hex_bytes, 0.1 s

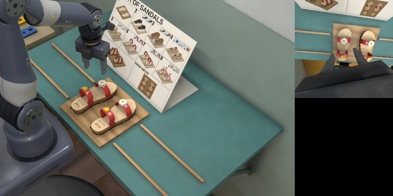R -182 1009 1045, 0 100 -1, 89 0 -45, 60. Base. Camera 1176, 0 75 67, 100 0 0

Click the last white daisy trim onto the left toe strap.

done
